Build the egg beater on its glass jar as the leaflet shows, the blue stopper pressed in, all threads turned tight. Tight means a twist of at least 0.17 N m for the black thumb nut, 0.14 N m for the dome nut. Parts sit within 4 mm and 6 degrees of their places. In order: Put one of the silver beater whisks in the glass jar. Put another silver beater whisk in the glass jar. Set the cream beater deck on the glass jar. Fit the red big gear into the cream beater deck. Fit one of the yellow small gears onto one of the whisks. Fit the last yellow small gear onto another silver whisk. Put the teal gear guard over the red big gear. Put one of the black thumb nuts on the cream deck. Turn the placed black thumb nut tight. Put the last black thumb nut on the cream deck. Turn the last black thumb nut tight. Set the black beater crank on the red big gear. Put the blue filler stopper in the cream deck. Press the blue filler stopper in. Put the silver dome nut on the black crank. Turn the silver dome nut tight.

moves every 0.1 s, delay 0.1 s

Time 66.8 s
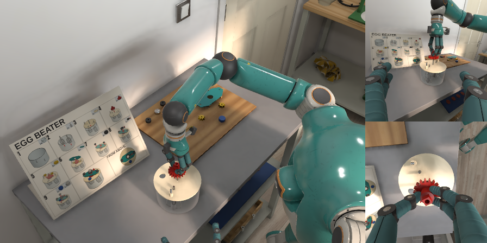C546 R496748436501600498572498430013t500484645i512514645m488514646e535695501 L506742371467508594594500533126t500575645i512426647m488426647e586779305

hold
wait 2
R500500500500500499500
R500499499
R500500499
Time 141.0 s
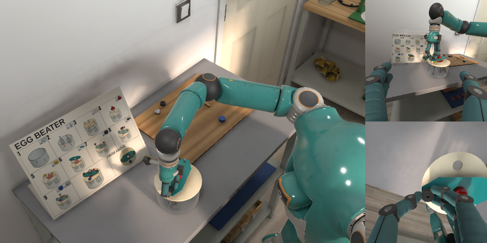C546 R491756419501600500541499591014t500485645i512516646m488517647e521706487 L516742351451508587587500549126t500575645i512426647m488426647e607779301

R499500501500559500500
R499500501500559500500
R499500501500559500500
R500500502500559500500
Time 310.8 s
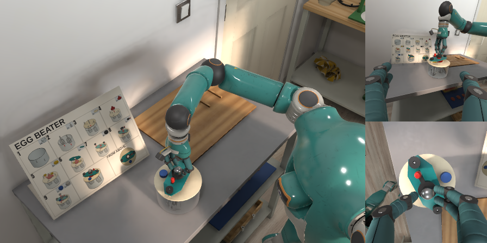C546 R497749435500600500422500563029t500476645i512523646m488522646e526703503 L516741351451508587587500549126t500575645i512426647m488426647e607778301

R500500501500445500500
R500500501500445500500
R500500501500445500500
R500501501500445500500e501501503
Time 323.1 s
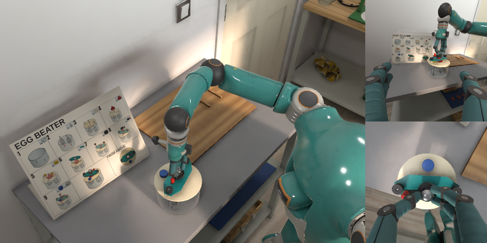C546 R496751435500600500532500595016t500483645i512516646m488516646e525704502 L516741351451508587587500549126t500575645i512426647m488426647e607779301

Rt500512495
R500500500500498500500t500506498i500496499m500495499
R500500500500497500500t500499500i500501500m500501500
R500499500500506500500t500498500i500502500m500502500
R500498500500520500500t500497500i500503500m500503500
R500498500500536500500t500497500i500504500m500504500
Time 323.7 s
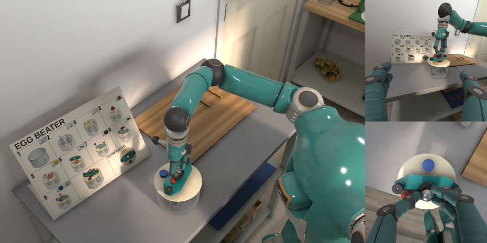C546 R496751435500600500534499594019t500482645i512518646m488518647e525704502 L516741351451508587587500549126t500575645i512426647m488426647e607779301

R499499500500546500500t500496500i500504500m500504500
R499501500500546500500t500496500
R499502500500539500500
R500502500500523500500
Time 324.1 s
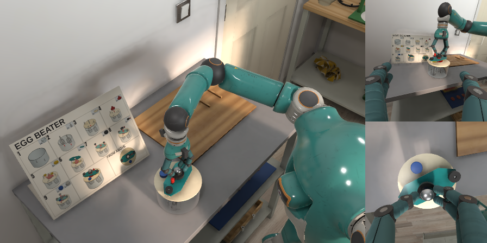C546 R496751435501600500581499559027t500477645i512522647m488522647e526703502 L516741351451508587587500549126t500575645i512426647m488426647e607779301

hold
R500500500500501500500
hold
Rt500504500i500496500m500495500
Rt500505500i500495500m500494500
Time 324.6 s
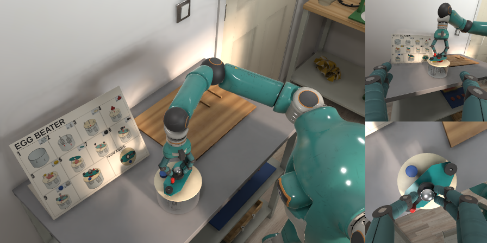C546 R496751435501600500591499541029t500476645i512523647m488522647e526702502 L516741351451508587587500549126t500575645i512426647m488426647e607779301

R499500500i500495500
Rt500505500i500498500m500494500
Rt500505500i500500499m500499500
Rt500505500
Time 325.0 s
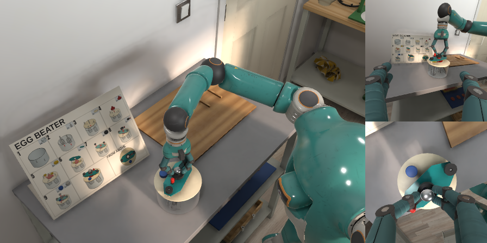C546 R496751435501600500591499541020t500481645i512520647m488518647e526702502 L517741351451508587587500549126t500575645i512426647m488426647e607779301

Rt500506498i500494498m500493497
Rt500518491i500482494m500481492
Rt500529483i500473489m500472487
Rt500532480i500472487m500470485
R500500500t500529483i500475490m500473488
Rt500532481i500473488m500471486
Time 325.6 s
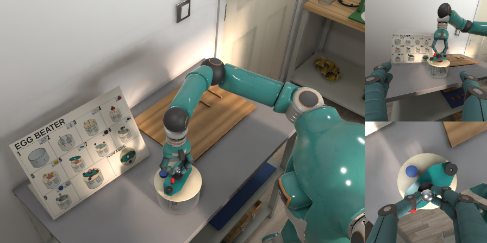C546 R496751435501600500591499541014t500485645i512517646m488516646e526703502 L516741351451508587587500549126t500575645i512426647m488426647e607779301

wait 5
R500502500
R500504500500501500500
R500504500500505500500
R500504500500510500500
R500504500500512500500
R500504500500512500500
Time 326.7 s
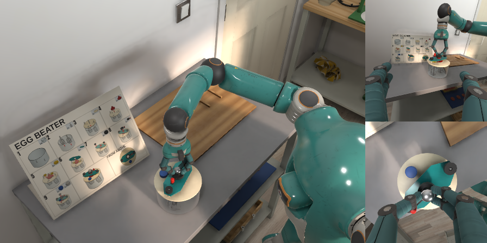C546 R496751435501600500594499535014t500485645i512517646m488516646e526703502 L517741351451508587587500549126t500575645i512426647m488426647e607779301

R500500500500498500500
hold
hold
hold
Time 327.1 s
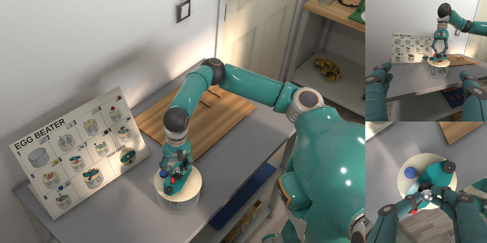C546 R496751435501600500594499533014t500485645i512517646m488516646e526703502 L516742351451508587587500549126t500575645i512426647m488426647e607779301

hold
R500500500500496500500t500529483i500476489m500474488
R500500500500493500500t500523488i500481492m500478491
R500500500500492500500t500524487i500480492m500478490
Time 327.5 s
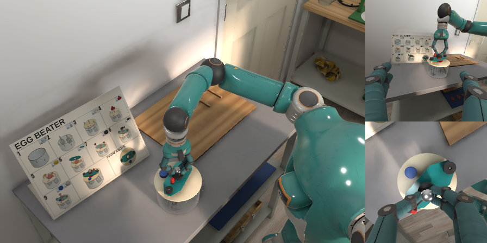C546 R496751435501600500593499536014t500485645i512517646m488516646e526703502 L516741351451508587587500549126t500575645i512426647m488426647e607779301

R500500500500492500500t500527484i500477490m500475488
Rt500530482i500475489m500473487
hold
Rt500527485i500478491m500476489
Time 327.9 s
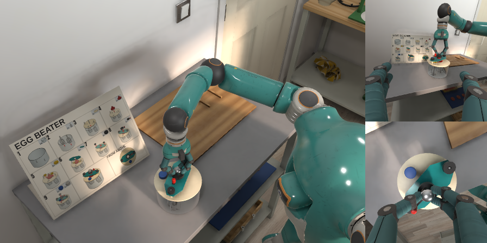C546 R496751435501600501590499544016t500484645i512517646m488516647e525703502 L516741351451508587587500549126t500575645i512426647m488426647e607779301

Rt500523488i500481492m500479491
Rt500517492i500486495m500484494
Rt500506498i500495499m500494499
Rt500499500i500501500m500501500
Rt500498500i500502500m500502500
Rt500498500i500503500m500503500
Rt500497500i500504500m500504500
Rt500492500i500507500m500508500
Rt500493500i500508500m500508499
Ri500503500
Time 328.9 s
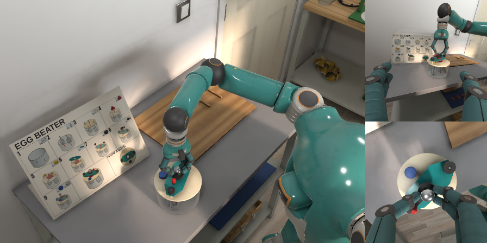C546 R496751435501600500590499544025t500479645i512522647m488521647e525703502 L516741351451508587587500549126t500575645i512426647m488426647e607779301

Rm500502500
hold
hold
R500498500500499501500m500499500
R500488500499499503500
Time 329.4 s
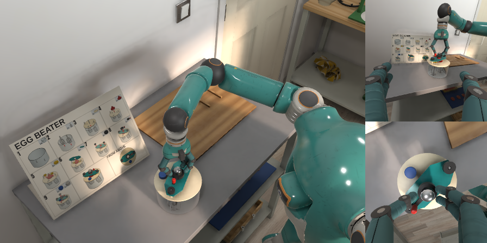C546 R496751435501600500590499544034t500474645i512525647m488526647e525703502 L516741351451508587587500549126t500575645i512426647m488426647e607779301

R502476503497500506500
R509468513495500513500
R516466524493500520500
R520470533490500527500
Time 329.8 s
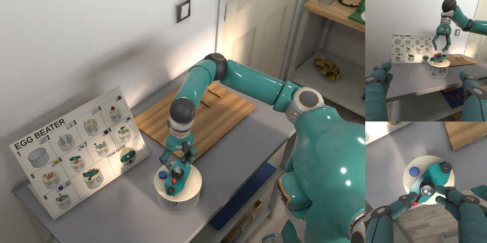C546 R497743437490599496589510544034t500474645i512525647m488526647e529699508 L516741351451508587587500549126t500575645i512426647m488426647e607779301

R522479536488501532500
R521486533489500529500
R518489525492499523500
R511494514495500514500
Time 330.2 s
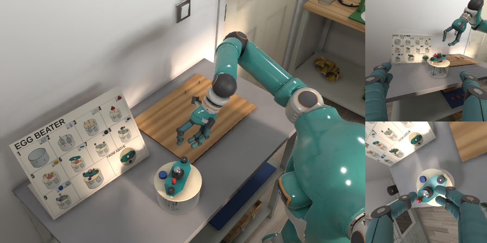C546 R505732451450585481575553539034t500474645i512525647m488526647e550695533 L517741352451508587587500549126t500575645i512426647m488426647e607779301

R504498505498500505500
hold
hold
R500500500500500500500
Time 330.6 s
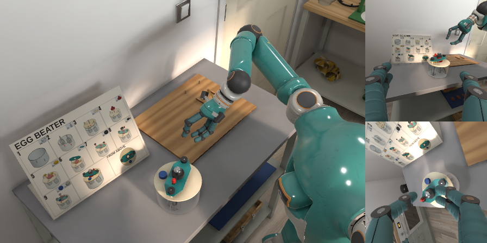C546 R507730454440577477568564536034t500474645i512525647m488526647e560693540 L516741351451508587587500549126t500575645i512426647m488426647e607779301

hold
hold
hold
hold
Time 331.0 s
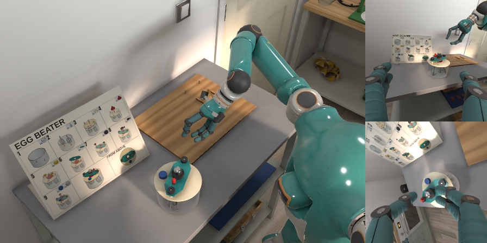C546 R507730454440576477568564536034t500474645i512525647m488526647e560693540 L516741351451508587587500549126t500575645i512426647m488426647e607779301

hold
hold
hold
hold
